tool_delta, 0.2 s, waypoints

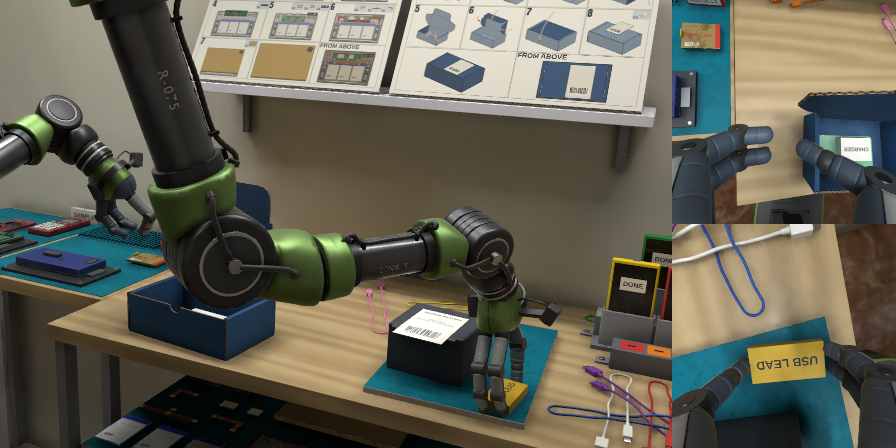R 260 460 940, 14 98 -10, -55 -1 -84, 78, tips 0 -44 146, 12 49 147, -12 54 146. L -339 349 1258, 30 90 31, 84 -9 -54, 22, tips 0 20 130, 12 -19 130, -12 -19 131. Base. Camera 1308, 1 24 97, 100 -5 0

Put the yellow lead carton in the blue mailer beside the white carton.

R499499499501500500484t500506500i500492500m500490501 L500500500500500500500t500500500i500500500m500500500 B500500500
